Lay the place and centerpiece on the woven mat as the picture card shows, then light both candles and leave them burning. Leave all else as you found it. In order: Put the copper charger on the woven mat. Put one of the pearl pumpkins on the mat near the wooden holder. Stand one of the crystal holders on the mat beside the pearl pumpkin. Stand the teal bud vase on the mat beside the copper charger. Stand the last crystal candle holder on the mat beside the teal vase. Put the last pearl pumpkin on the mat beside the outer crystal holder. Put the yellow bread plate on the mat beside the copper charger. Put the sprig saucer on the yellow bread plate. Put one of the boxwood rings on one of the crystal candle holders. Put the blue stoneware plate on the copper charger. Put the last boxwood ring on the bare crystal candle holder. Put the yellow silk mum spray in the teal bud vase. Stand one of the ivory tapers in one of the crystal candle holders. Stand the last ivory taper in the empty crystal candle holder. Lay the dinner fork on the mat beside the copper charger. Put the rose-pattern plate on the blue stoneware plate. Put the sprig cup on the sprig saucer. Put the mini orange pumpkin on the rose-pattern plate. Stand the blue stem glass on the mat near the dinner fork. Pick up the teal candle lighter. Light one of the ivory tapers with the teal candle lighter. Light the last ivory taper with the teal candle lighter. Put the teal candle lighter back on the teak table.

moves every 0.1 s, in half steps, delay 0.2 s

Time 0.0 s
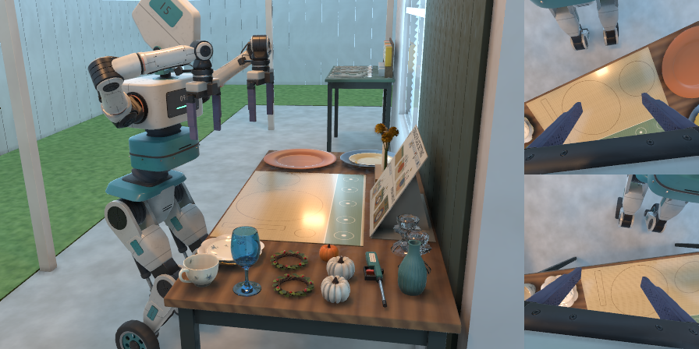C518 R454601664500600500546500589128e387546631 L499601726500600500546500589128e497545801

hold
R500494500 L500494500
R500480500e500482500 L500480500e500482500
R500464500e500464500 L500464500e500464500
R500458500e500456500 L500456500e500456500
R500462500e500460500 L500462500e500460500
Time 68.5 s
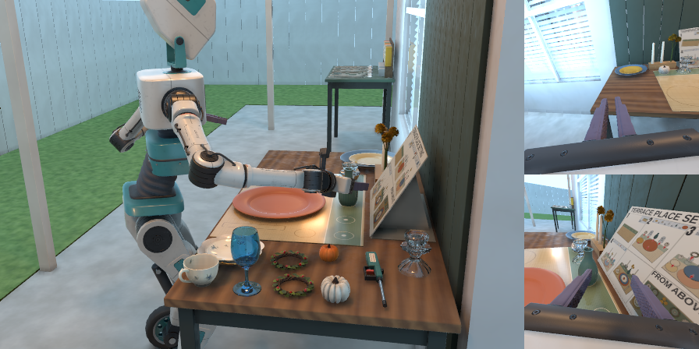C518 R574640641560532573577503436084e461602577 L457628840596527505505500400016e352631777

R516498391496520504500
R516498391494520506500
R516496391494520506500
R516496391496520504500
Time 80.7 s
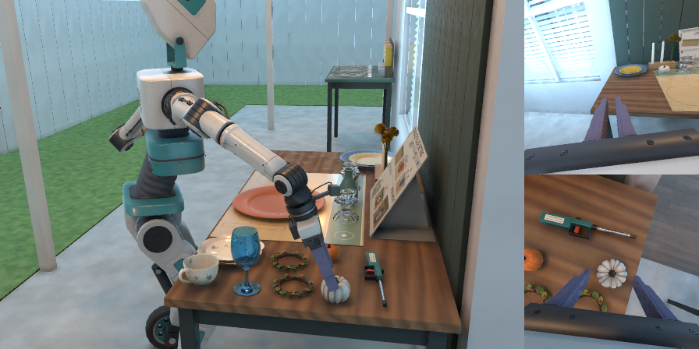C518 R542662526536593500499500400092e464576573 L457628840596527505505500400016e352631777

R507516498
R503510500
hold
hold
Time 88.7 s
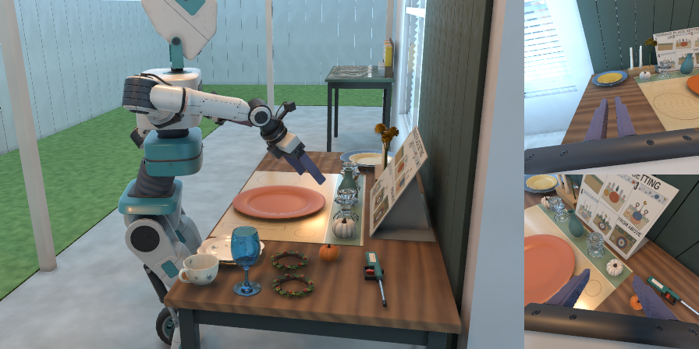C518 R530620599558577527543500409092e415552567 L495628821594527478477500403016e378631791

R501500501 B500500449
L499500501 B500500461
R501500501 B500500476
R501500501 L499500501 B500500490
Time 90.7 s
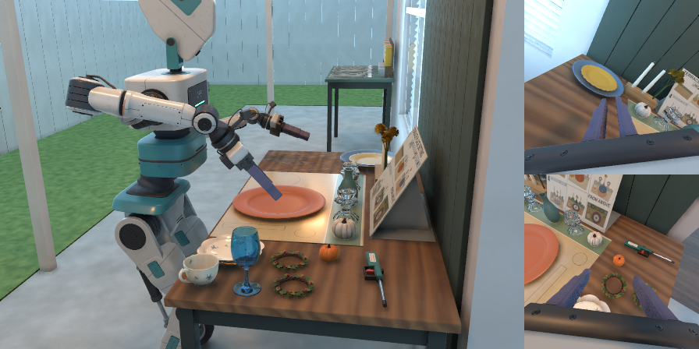C518 R507620577562577515523500403092e392552568 L555642807592534480510432427019e423635807

L582542509455468524500
L578540508454468522500
L571538504455468521500
L559534501459472519500
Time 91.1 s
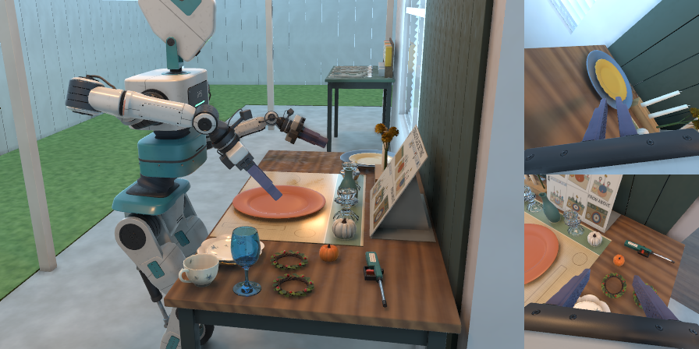C518 R507620577562577515523500403092e392552568 L574651809589544488536416459019e445639802

L541524500468478516500
L525516499480486512500
L513508498492492506500
hold
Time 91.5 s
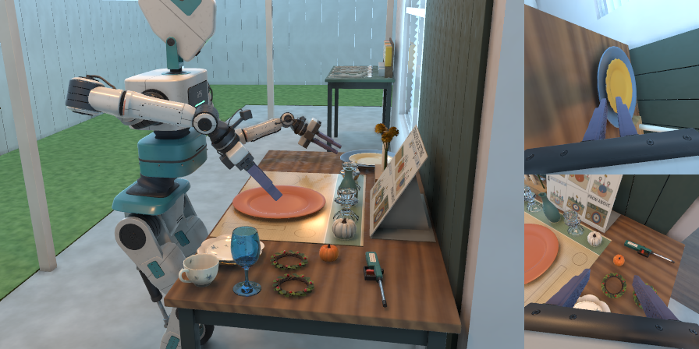C518 R507620577562577515523500403092e392552568 L585657810585552490551415491019e458639797

hold
L499500501500500500500
L503502500
L518512495
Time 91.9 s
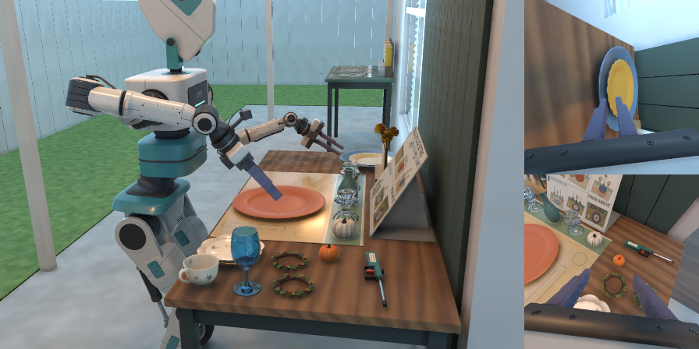C518 R507620577562577515523500403092e392552568 L586658810584553491553415494019e459639796

L534522491
L538526492
L537522493
L534512496
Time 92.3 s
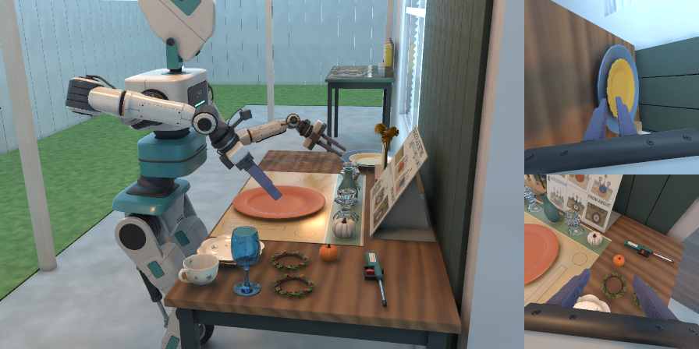C518 R507620577562577515523500403092e392552568 L591661808584553491553415494019e464638794

L531504496
L530500498
L528502497
L513506498
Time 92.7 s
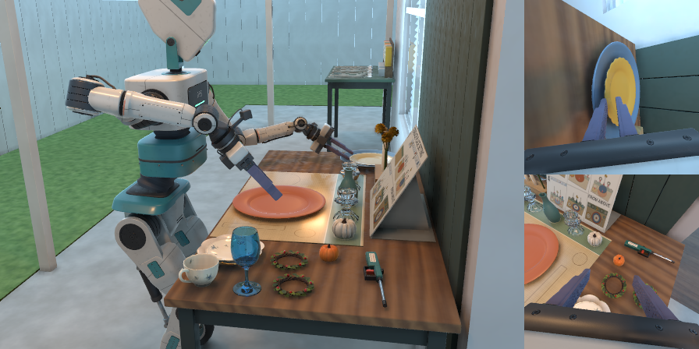C518 R507620577562577515523500403092e392552568 L598663808584553491553415494019e471635793

L497508500
L494510500500500497500
L500506500500500494500
L507506498498500493500
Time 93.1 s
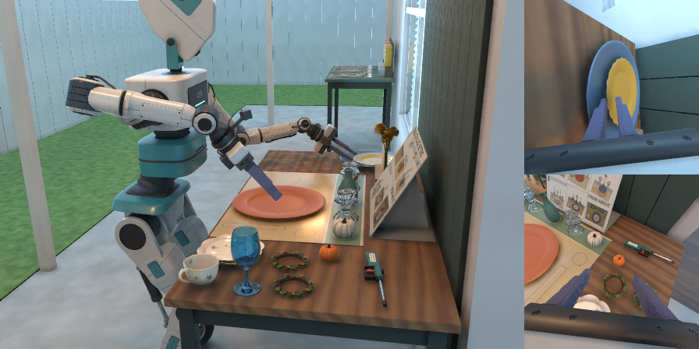C518 R507620577562577515523500403092e392552568 L600665807584553491553415494019e471635792

L517502497497500489500
L523498497498500484500
L525496499498500484500
L531492499500500489500
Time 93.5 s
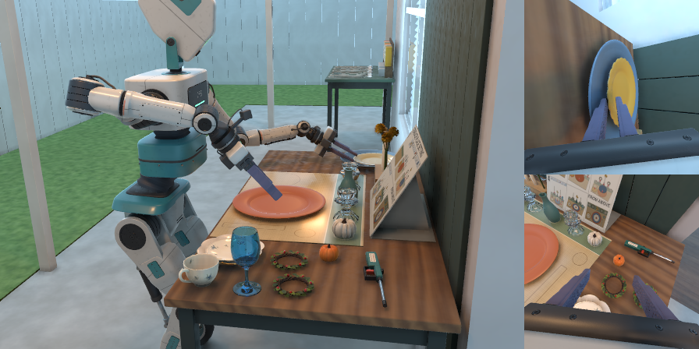C518 R507620577562577515523500403092e392552568 L603666807588547490546412495019e472636790

L537490496500500492500
L538490495500500494500
L537490493500500494500
L532490495500500492500
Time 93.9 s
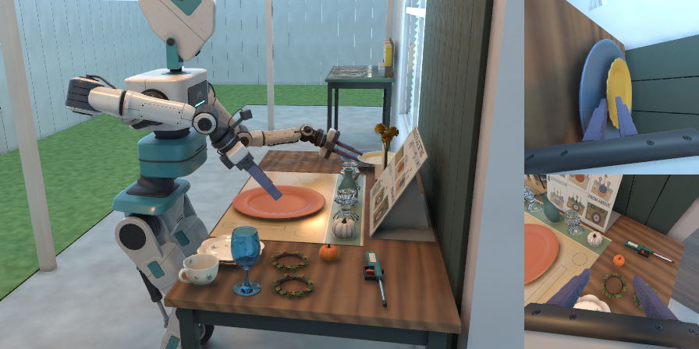C518 R507620577562577515523500403092e392552568 L610665807591540490539408496019e478632788

L525492497498500493481
L517494500498498496500
L508496500
L503500500
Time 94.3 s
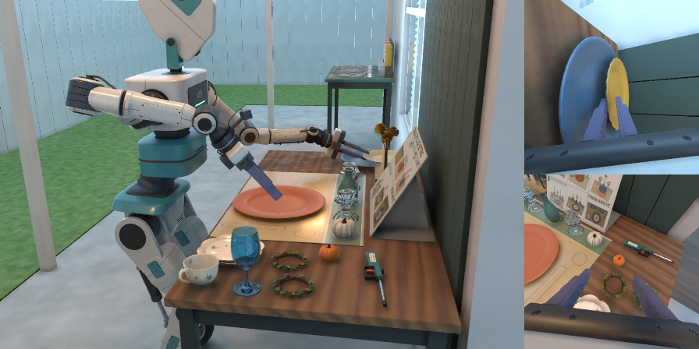C518 R507620577562577515523500403092e392552568 L616662806593535490535406496019e484629786

hold
hold
hold
L500510500
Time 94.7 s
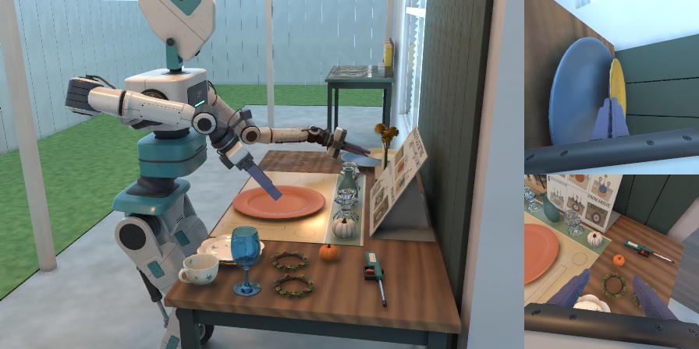C518 R507620577562577515523500403092e392552568 L617661806594533490533406496003e484629786

hold
hold
L493492502500502497500
L484474502498504490500
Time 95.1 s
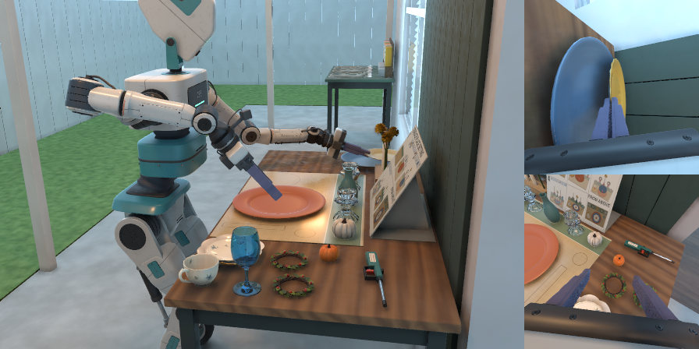C518 R507620577562577515523500403092e392552568 L617661806594532490532405497003e484629786

L468458502498510487500
L446454498498518490500
L422462492500526494500e439526533
L406468485500530497500e430524533
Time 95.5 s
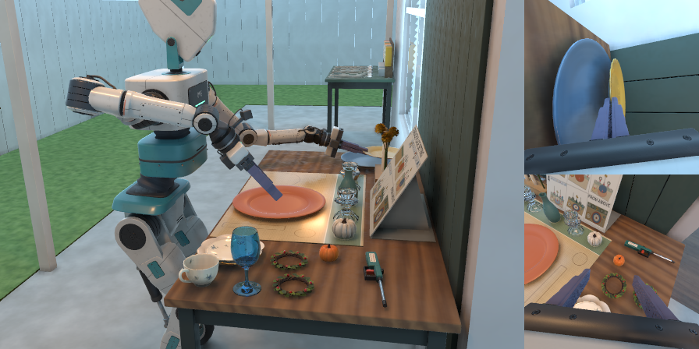C518 R507620577562577515523500403092e392552568 L611656806595528485527404496003e476633790

L398478480500530497500e423524532
L393488473497526497500e419526525
L393494470497524497500e417524515
L395498466499522499500e418520508
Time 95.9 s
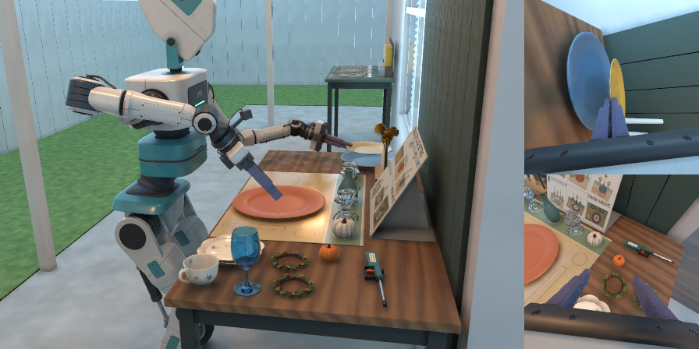C518 R507620577562577515523500403092e392552568 L591651802590527465525404490003e459639797

L395500466499520499500
L395502466499520499500
L395502466500522497500
L395502466497522497500
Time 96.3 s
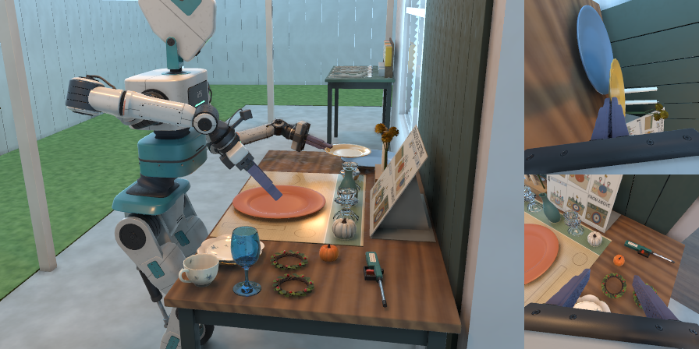C518 R507620577562577515523500403092e392552568 L568652795583527451523404486003e441642798

L395504466497520497500e429506485
L395504466499520499500e429504482
L394506463499520499500
L396510459499520499500
